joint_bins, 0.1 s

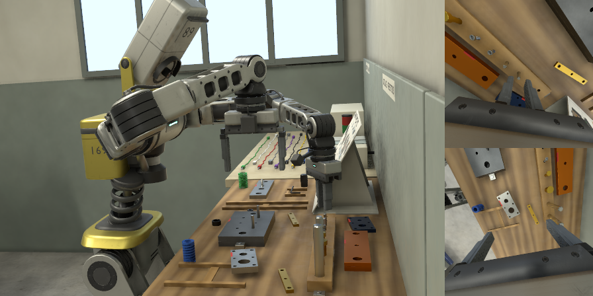R joints 116 60 -93 115 -70 102 -32, 370 -250 246, 0 0 -100, 100 -3 0, 110. L joints 92 10 -99 70 -85 83 -90, 507 15 82, 0 0 -100, -50 87 0, 24. Torso joints 413. Base. Camera 564 -1435 485, -21 96 -16, 98 21 -7

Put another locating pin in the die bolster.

128 128 128 128 128 128 128 255 126 128 127 127 127 126 128 56 128 128 128 128
